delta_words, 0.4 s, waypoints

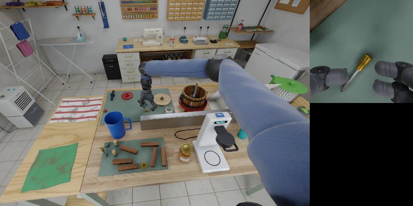R -57 763 747, 1 100 3, -82 -1 58, 35, tips 0 -29 158, 15 27 160, -15 28 160. Base. Head -9 43. Camera 810, 0 69 73, 100 0 0

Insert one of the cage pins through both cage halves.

R left 1 down 1 tipnear 1 cw 30 tipleft 1 close 1t500500501i500500500m500501500 B500500500
